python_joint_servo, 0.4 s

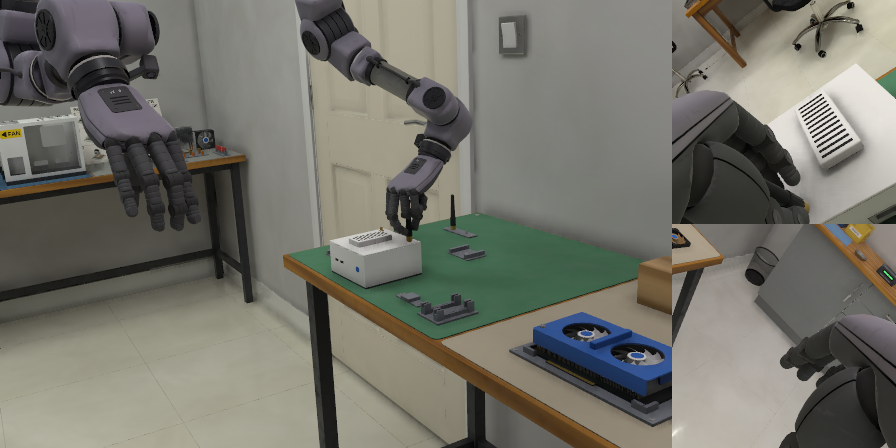R joints -14 8 119 5 -68 4, 400 -300 303, 0 0 -100, 100 0 0, 96, tips 15 -12 123, 26 105 124, 5 106 125, -16 106 122, -40 102 103. L joints -18 23 85 60 -79 -112, 193 333 101, -1 1 -100, 17 99 1, 16, tips 15 -31 124, 22 -62 125, 5 -63 125, -11 -40 66, -27 -38 59. Torso joints 764. Base. Camera 1097 -656 475, -72 64 -26, 68 73 -7
right.servo_j([-0.247, 0.137, 2.077, 0.095, -1.182, 0.071])
right.gripper.move(0.096)
right.move_thumb(0.015, -0.012, 0.123)
right.move_index(0.026, 0.105, 0.124)
right.move_middle(0.005, 0.106, 0.125)
right.move_ring(-0.016, 0.106, 0.122)
right.move_little(-0.040, 0.102, 0.103)
left.servo_j([-0.321, 0.405, 1.492, 1.046, -1.378, -1.963])
left.gripper.move(0.016)
left.move_thumb(0.015, -0.031, 0.124)
left.move_index(0.022, -0.062, 0.125)
left.move_middle(0.005, -0.063, 0.125)
left.move_ring(-0.011, -0.040, 0.066)
left.move_little(-0.027, -0.038, 0.059)
torso.move(0.764)
base.move(0.000, 0.000, 0.000)

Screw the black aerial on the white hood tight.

right.servo_j([-0.247, 0.137, 2.078, 0.094, -1.181, 0.071])
left.servo_j([-0.577, 0.424, 1.648, 1.109, -0.700, -1.231])
left.move_middle(0.005, -0.063, 0.126)
left.move_ring(-0.012, -0.040, 0.065)
left.move_little(-0.027, -0.038, 0.060)
